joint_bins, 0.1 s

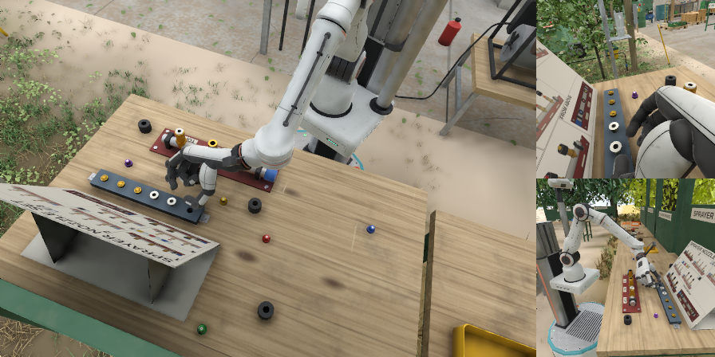R joints -11 22 108 -88 58 156, 737 -48 43, 67 -6 -74, -9 -100 0, 19, tips 25 38 154, 24 95 156, 9 62 105, -14 57 94, -30 55 84. Torso joints 399. Camera 946 340 767, -47 -29 -83, -64 76 9

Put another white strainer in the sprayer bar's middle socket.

129 131 126 127 127 129 35 128 128 128 128 128 128 128 128 128 128 128 128 128 128 128 128
